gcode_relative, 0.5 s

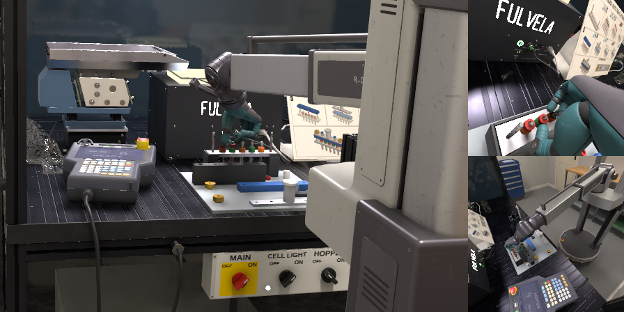R 898 93 83, 8 6 -99, 64 -77 0, 9, tips 18 28 104, 18 67 105, 7 36 84, -9 31 78, -18 32 70. Base. Camera -886 638 509, 93 -29 -23, -28 -96 6

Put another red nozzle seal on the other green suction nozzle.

G91 G1 X-12.0 Y-14.1 Z27.4 A-1.4 B2.6 C-3.0 S8.4
M100 (middle) 0.1 -0.4 1.3
